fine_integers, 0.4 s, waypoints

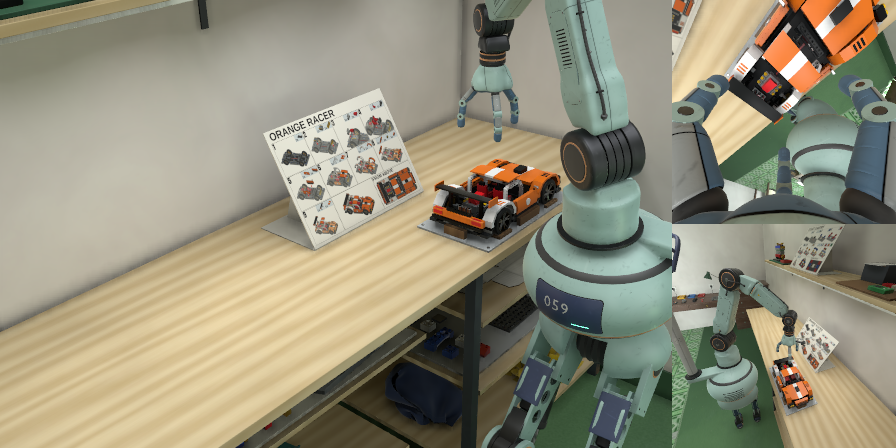R -212 -369 248, 0 2 -100, -27 96 2, 131, tips 0 -73 147, 63 36 147, -63 37 147. Base. Camera 1339 641 928, -63 -63 -45, -69 72 -5
-21209,-36891,24823,-4204,31113,277,13050,0,-7331,14669,6332,3639,14683,-6345,3692,14658,0,0,0

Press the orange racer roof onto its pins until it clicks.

done
